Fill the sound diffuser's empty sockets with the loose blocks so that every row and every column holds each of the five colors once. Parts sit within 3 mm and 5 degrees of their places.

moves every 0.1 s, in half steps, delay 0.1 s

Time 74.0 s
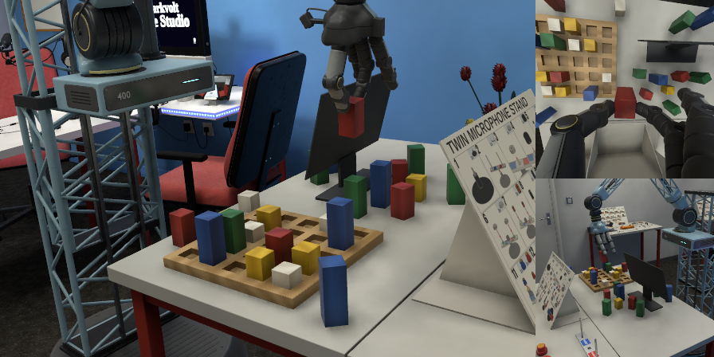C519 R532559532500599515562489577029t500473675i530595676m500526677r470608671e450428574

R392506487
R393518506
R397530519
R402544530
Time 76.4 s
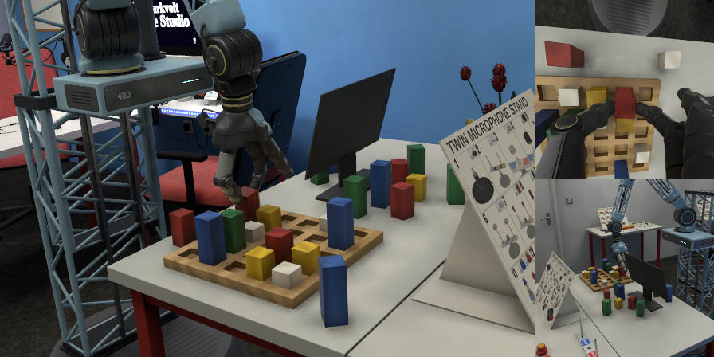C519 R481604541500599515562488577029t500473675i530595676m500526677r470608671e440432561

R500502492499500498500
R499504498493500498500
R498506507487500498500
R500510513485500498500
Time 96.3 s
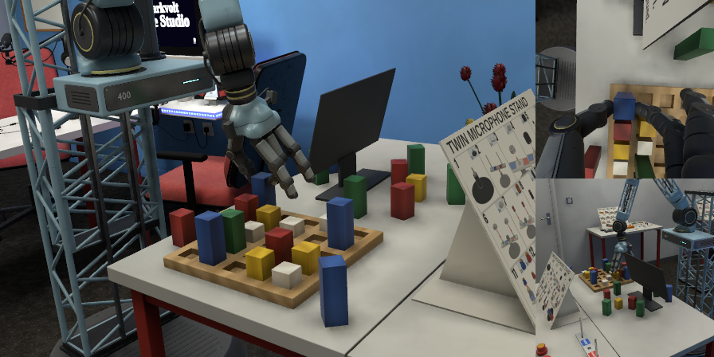C519 R489601554514597520578501438029t500472675i530599675m500524677r470594677e453428578

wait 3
Rt500511496m500482494
Rt500500499m500499500
Rt500499500m500501500
hold
Rt500499500
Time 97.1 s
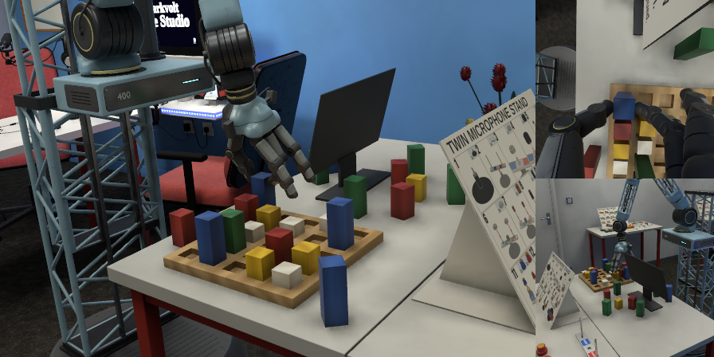C519 R489601554514597520579501438033t500470675i530599675m500526678r470594677e454427578

Rm500500499
Rt500496500m500504500
Rt500496500
hold
Rt500499500i500513492m500503500r500515492
R499490498i500519488r500522487
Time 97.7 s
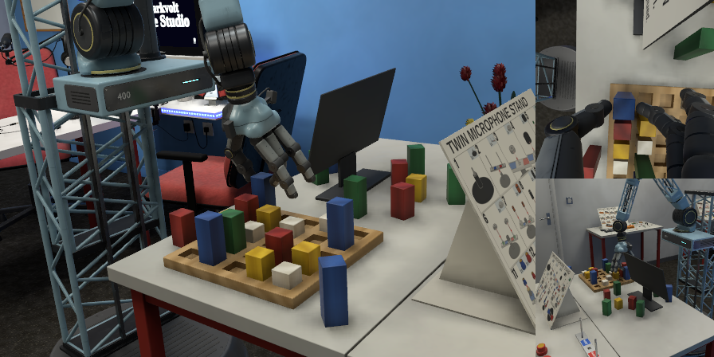C519 R489601554514597520579501438041t500466675i530599675m500530678r470594677e454427578

R499474498i500520487r500523486
R509460487500502500500t500497500i500514489m500504500r500516489
R522452464498504501500i500509493r500510492
R539458442497504503500
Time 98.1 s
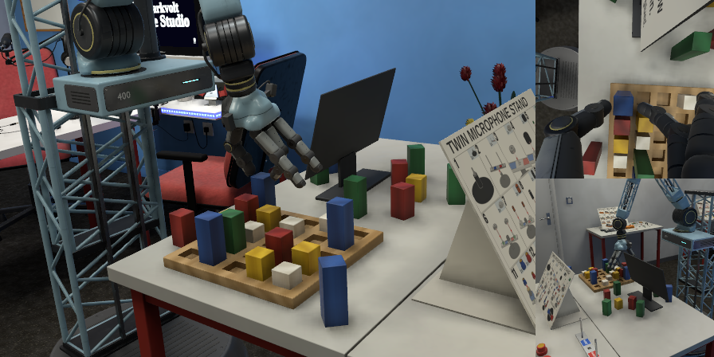C519 R490596552515597519578501438044t500465675i530620661m500532678r470619662e452425582

R554468429497504505500r500503497e534510515
R565480426495506506500i500505496r500504496e545522505
R572488428493506504500e550528499
R576494435493508504500i500502498
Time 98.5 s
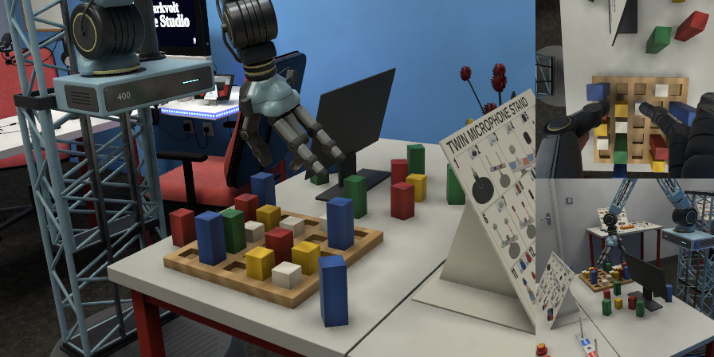C519 R501589538512598516576501435049t500463675i530622659m500535678r470621660e458426585

R586498445493508504500i500501499r500503497
R593504461491508505500
R598510478492508507500
R601514501492510507500
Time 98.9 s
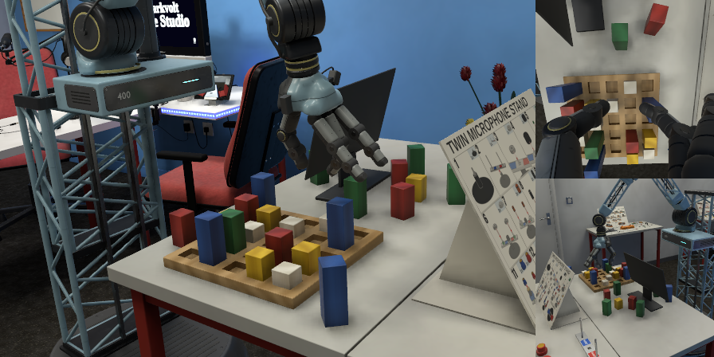C519 R519588526509599511572501431049t500463675i530624657m500535678r470621661e470434585

R600518520491510505500r500503497
R593520538491508505500
R585520553493506504500e561534557
R582524563493506504500r500503497
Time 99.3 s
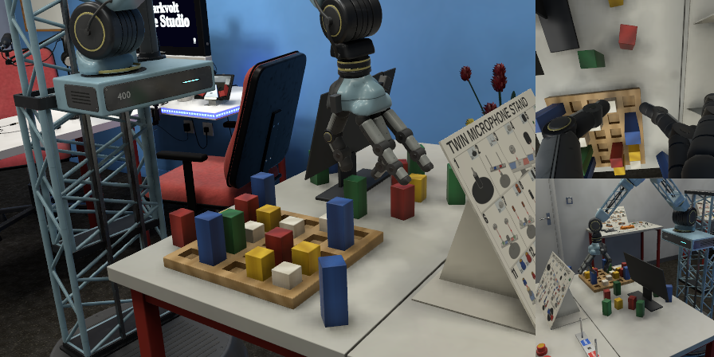C519 R540592529504600506567501426049t500463675i530625657m500535678r470619662e484443592

R575526567493506504500
R565528568495506504500r500503497
R552530561497504503500r500507494
R538530549499502502500
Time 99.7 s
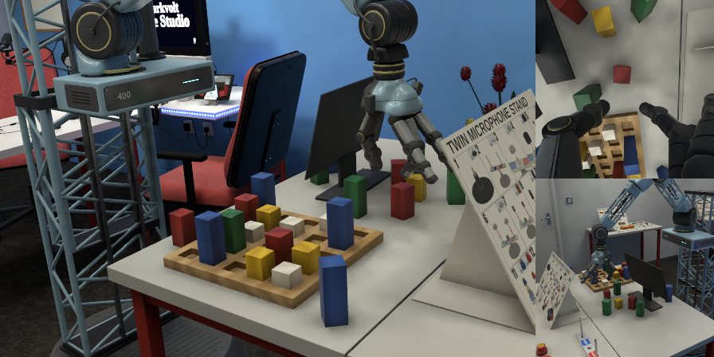C519 R556597543501600501563500422049t500463675i530625657m500535678r470618663e495450604

R524526530498502501500
R511518515
hold
hold
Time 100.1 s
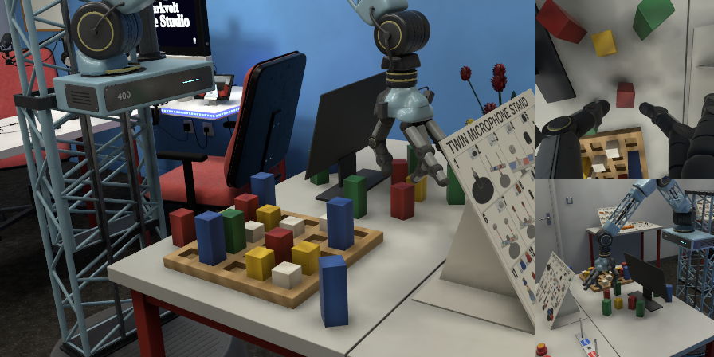C519 R562603551499600500562500421049t500463675i530625657m500535678r470624657e500455609

R500500500
R500500500
R500508500
R499522498
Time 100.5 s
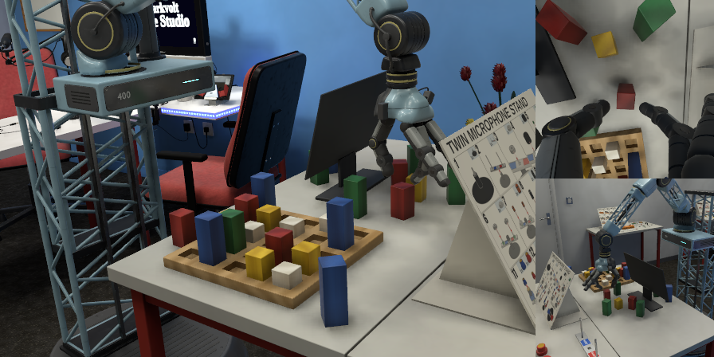C519 R562603551500600500562500421049t500463675i530625657m500535678r470625657e500455609

R501532498t500502500m500497500
R501532498t500504500m500496500
R500524500m500496500
R498514501t500504500m500496500
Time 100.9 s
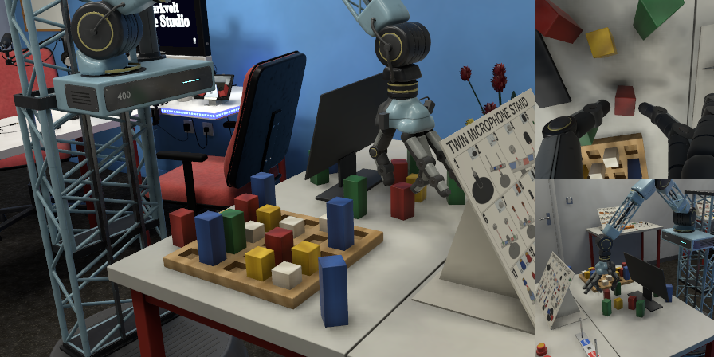C519 R562609551500600500562500422046t500464675i530625657m500533678r470625657e502458608

Rt500504500m500496500
R500502500t500504500m500496500
Rt500504500m500496500
Rt500504500m500496500
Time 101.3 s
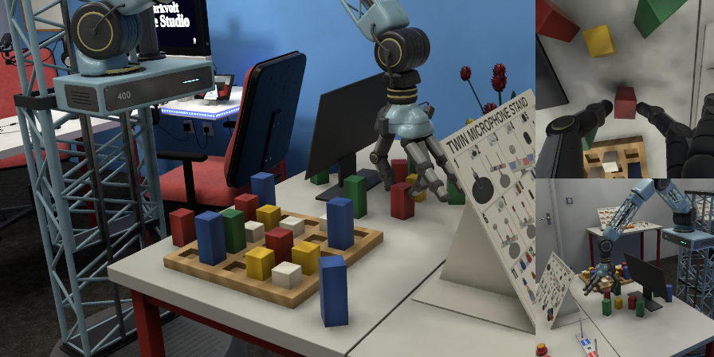C519 R562611551500600500562500422037t500468675i530625657m500529678r470625657e503459607

R500490500m500496500
R498474499i500499501m500494498r500499500
R488456489499500498500t500511496i500495504m500481493r500496503
R475442472499498498500t500519493i500493506m500469487r500493506
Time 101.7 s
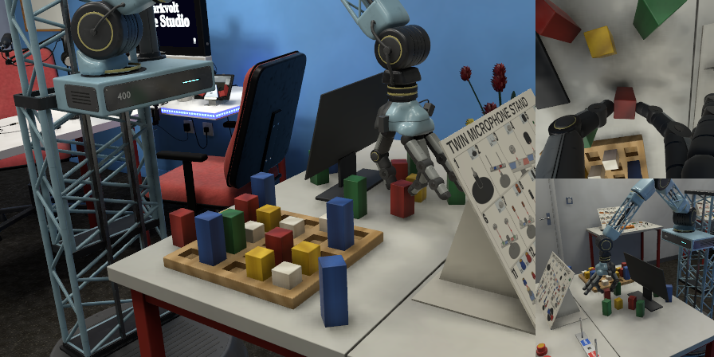C519 R562609551500600500562500422033t500470676i530625657m500527678r470624657e502458608

R459434456501494496500t500522492i500493506m500468486r500492506e460452485
R448434445501492496500t500522492i500492506m500468486r500492506e453450477
R441440438499492496500i500492506r500492506
R440444435499492496500i500492506r500492505
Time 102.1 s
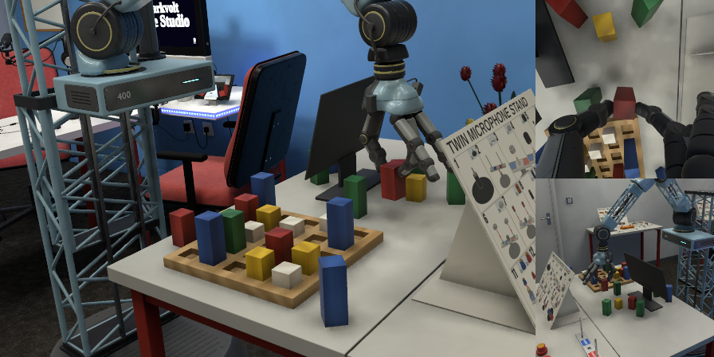C519 R554595542503600500565498424029t500472675i530617664m500525677r470615664e493448605

R438450433501492496500i500492505r500492505
R435454432501492496500i500492505r500492505
R434458428501492496500r500492505
R434462428501492496500i500493504r500492505
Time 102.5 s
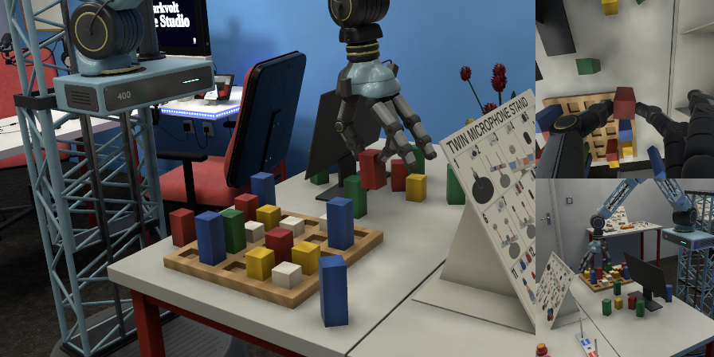C519 R541584528507600500569495428029t500472675i530607671m500525677r470607670e482439596

R432472427501492496500r500492504
R429480425500492494500e455488455
R429498425500492494500
R434516426500492494500i500498501r500497501
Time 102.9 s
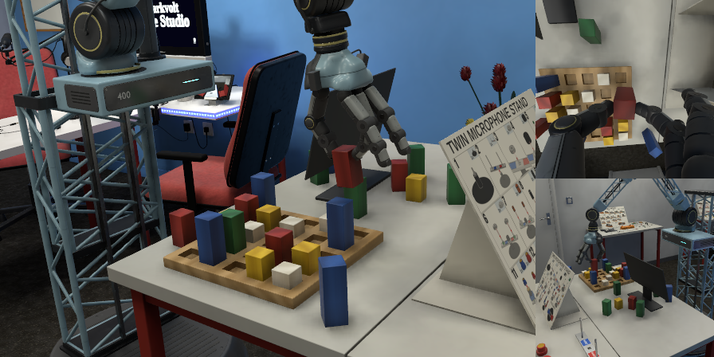C519 R526578512511599501573492433029t500472675i530600674m500525677r470597675e471435586

R443542436499492496500
R456570453499494496500
R475584474
R488584487
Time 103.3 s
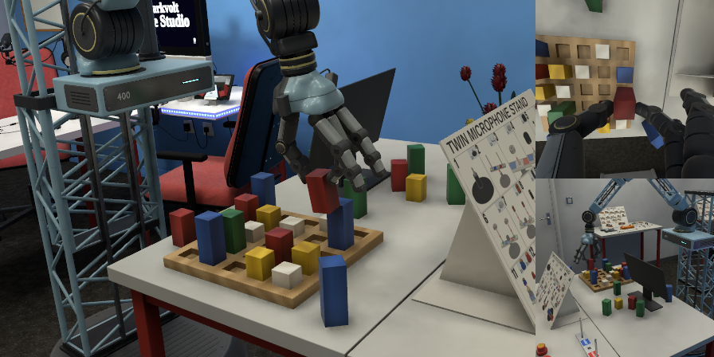C519 R514587499514599501577490437029t500472675i530599675m500525677r470595676e466439573

R497570497
R501550502
R501526502
R498510501
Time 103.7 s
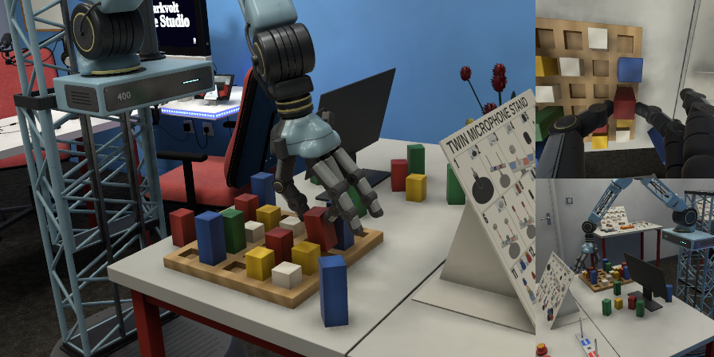C519 R513602497514599501577490437029t500472675i530599675m500525677r470595676e468447565

hold
hold
hold
R504504501
R509508501501498502500e515510502
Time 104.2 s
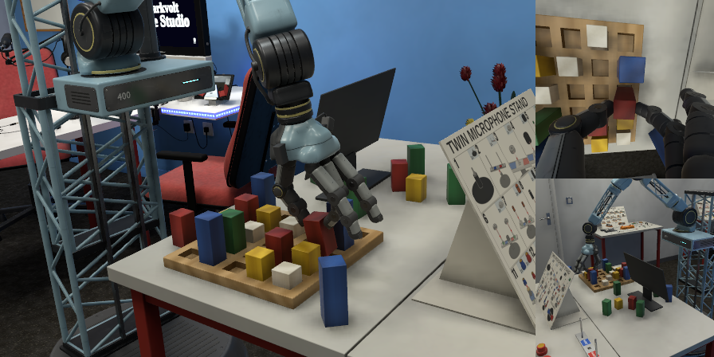C519 R513603497515599501577489437029t500472675i530599675m500525677r470595676e468447564

R507510502e515510502
R502508501e506506498
R498506499e499504496
R496504499e499502496
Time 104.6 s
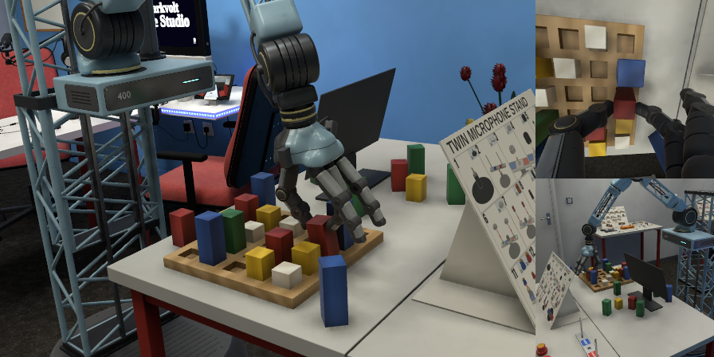C519 R514605497514599502578490438029t500472675i530599675m500525677r470595676e470449564

R494502500e497500497
R492502500e499500498
R496504501500500506500
R507506502500500513500
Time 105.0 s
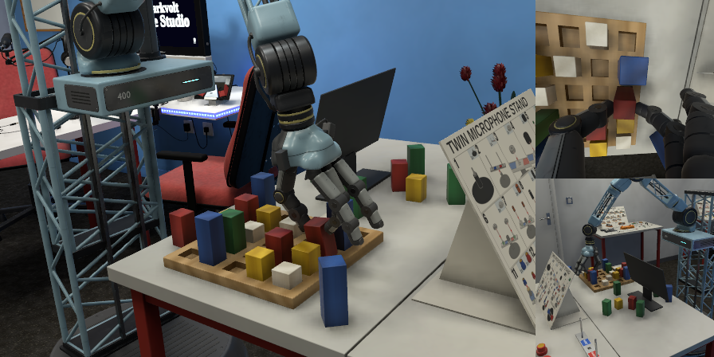C519 R513606497514599501578490438029t500472675i530599675m500525677r470595676e470449564

R514510504498500515500
R513512500499500517500
R511510501498500515500
R509510501499500511500
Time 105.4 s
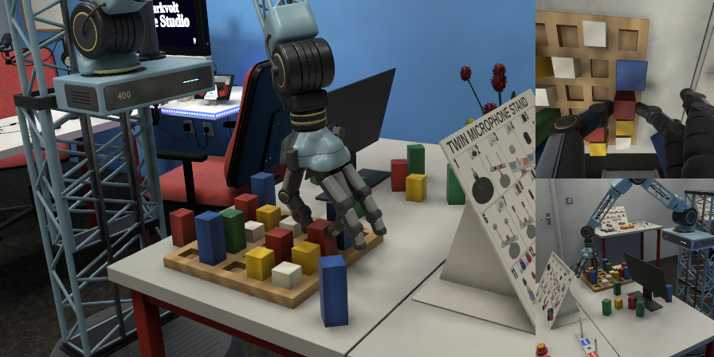C519 R515608497504600501578497438029t500472675i530599675m500525677r470595676e479453568

R504504501
hold
hold
hold
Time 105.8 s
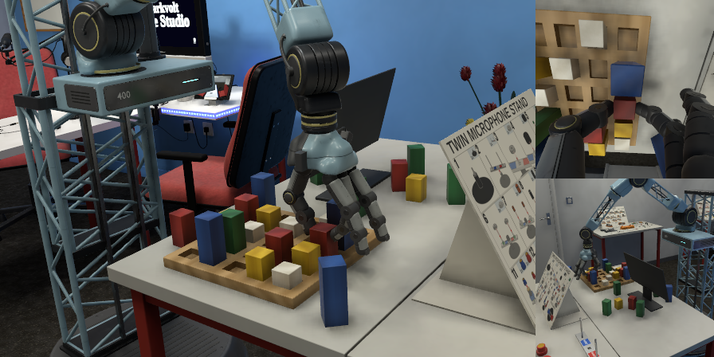C519 R516609497499600500578501438029t500472675i530599675m500525677r470595676e482456570

hold
R500502500
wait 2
Rt500511497m500483495
Rt500501500m500499500
Rt500499500m500501500
hold
Rt500499500
Rt500499500m500500499
Rt500496500m500503500
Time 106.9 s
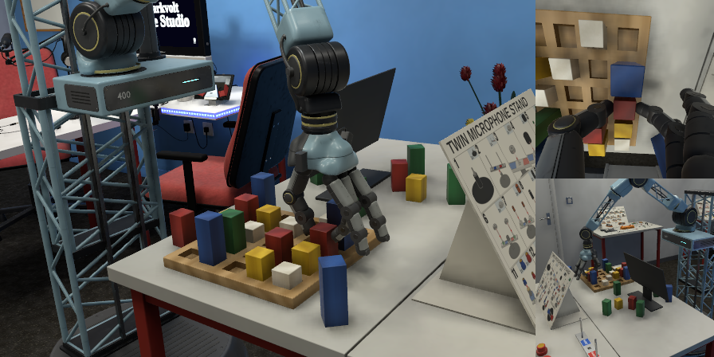C519 R516609497499600500578501438034t500470675i530599675m500527677r470595676e483456570

hold
Rm500503500
Ri500512493m500503500r500514493
R500490500i500516490r500520489
R500470500i500520487m500502501r500520488
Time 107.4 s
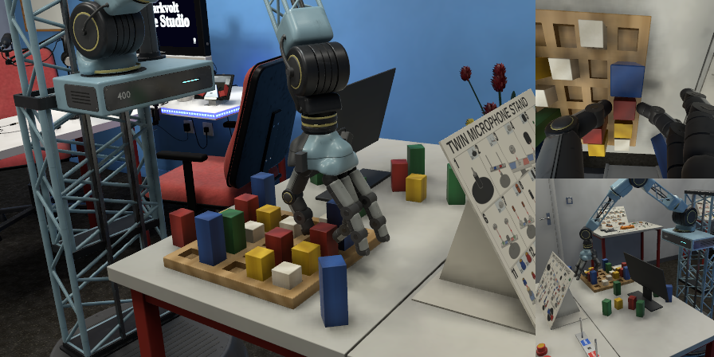C519 R516609497499600500578501438041t500466675i530600674m500530677r470597675e483456570

R507448510500506500500t500496501i500514490m500504501r500516489
R518430526500514500500i500510492r500512491
R534430544500524500500t500497500i500506495r500508493
R545444559500532500500r500504496
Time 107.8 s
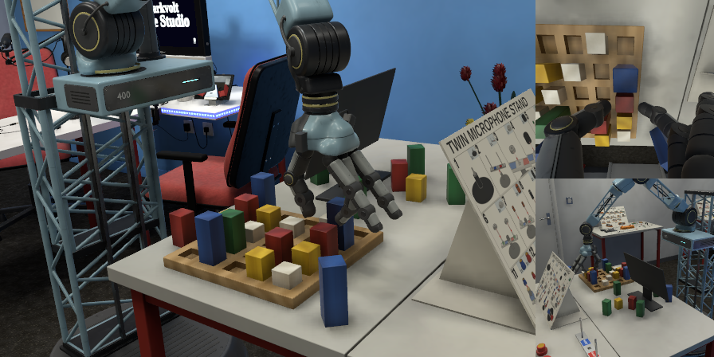C519 R518599500500600500575500434047t500464676i530621660m500534678r470620661e481450576

R550464566501536502500i500504497r500501499
R552478568501536502500i500502498r500505496e531494568
R554486567500536500500r500505496e533500565
R552492568500538500500
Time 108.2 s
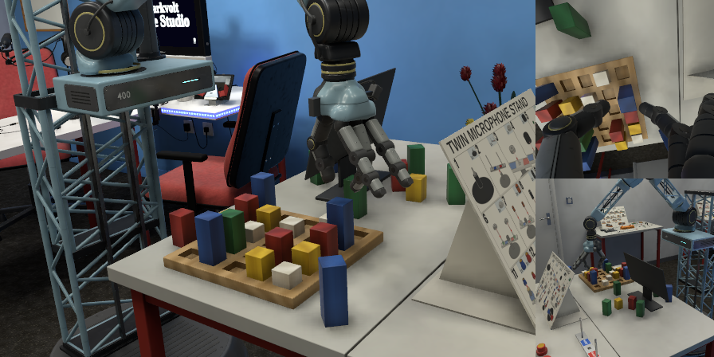C519 R528590513500600500556500417049t500463676i530624658m500535678r470621660e485445590

R550498566502538499500i500503497
R550502566502536499500i500503497
R551506566500536500500
R552508568500536500500
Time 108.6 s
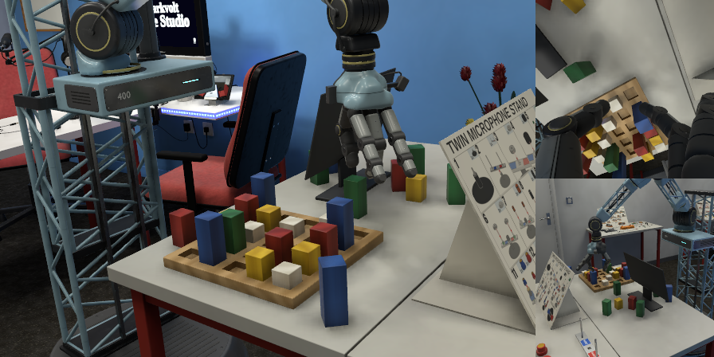C519 R539589528500600500530500405049t500463676i530622659m500535678r470623658e491445603

R552510568500536500500
R551512566500536500500i500504496e531520560
R551514566500536500500e531524560
R552516568500536500500e528526556
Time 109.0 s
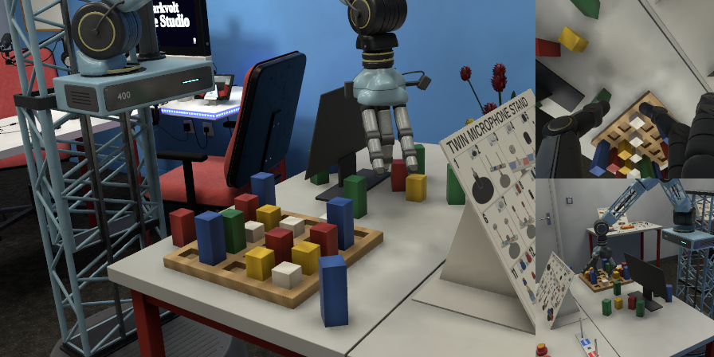C519 R550591542500600500502500400049t500463676i530622659m500535678r470623658e497449615

R551518566500536500500e527526554
R552520568500536500500e527528553
R550526568500538500500e527532553
R550530568500538500500e525536553
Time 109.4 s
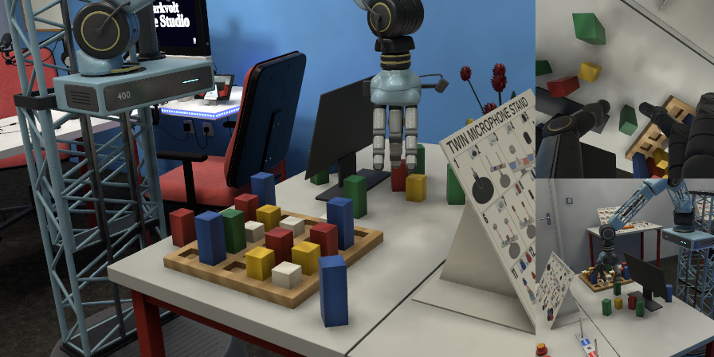C519 R561595557500600500474500403049t500463676i530622659m500535678r470623658e503455627

R548532563500534500500e525538549
R545534557501532498500e524538543
R537534545501524498500e518534532
R521532529500514500500e514528519
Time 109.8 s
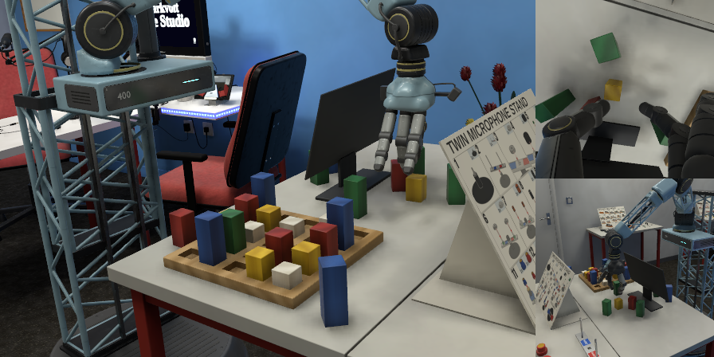C519 R572602571500600500449500414049t500463676i530622659m500535678r470623658e508463638

R510522512500508500500r500502498
R503510503
hold
hold
